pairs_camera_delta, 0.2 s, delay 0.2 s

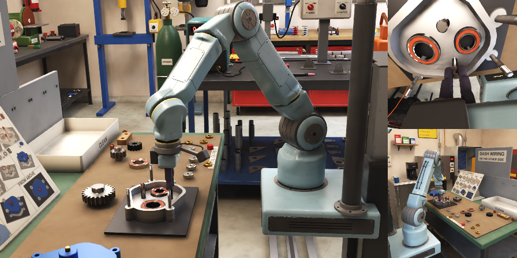R -61 139 1195, 2 96 30, 12 -30 95, 11. Base. Camera 563, -3 -95 -30

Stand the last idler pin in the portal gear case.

position x=+0 y=+5 z=+2 rotation rx=+0.0 ry=-0.1 rz=+0.0 grip=-11 | base forward=+0 left=+0 turn_left=+0.0
